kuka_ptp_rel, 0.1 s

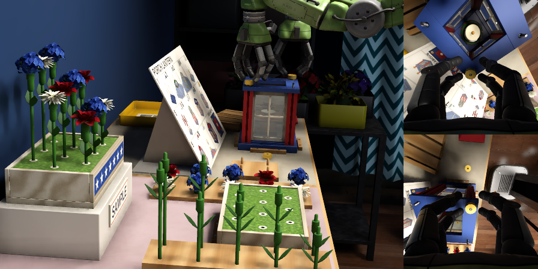R joints -18 -11 87 29 125 136 -39, 505 -77 209, 0 -7 -100, -100 -9 1, 30, tips 18 -23 147, 18 23 147, -18 23 147, -18 -23 146. L joints -14 38 19 54 124 147 95, 616 48 208, -4 -5 -100, -75 66 0, 30, tips 19 23 146, 18 -23 147, -18 -23 147, -18 23 146. Torso joints 837. Base. Camera 608 1901 537, 8 -96 -26, -100 -9 3

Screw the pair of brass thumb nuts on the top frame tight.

R: PTP_REL {A1 -0.12, A2 -0.80, A3 1.35, A4 -0.90, A5 1.66, A6 -2.66, A7 -10.79}
R: GRIP(29.9)
L: PTP_REL {A1 -0.10, A2 0.99, A3 -2.50, A4 2.07, A5 0.66, A6 -0.95, A7 13.01}
L: GRIP(30.0)
